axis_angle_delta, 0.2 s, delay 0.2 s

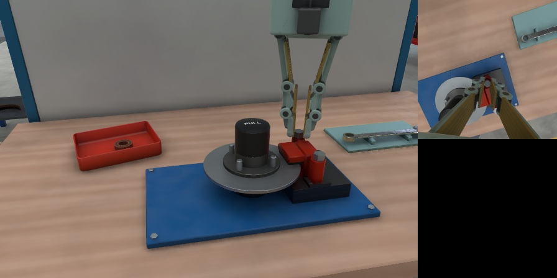R 695 -560 112, 0 0 -100, -43 -90 0, 15. Camera 144 -305 372, 89 -14 -44, -16 -99 -3

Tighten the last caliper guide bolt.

gripper: 2.8
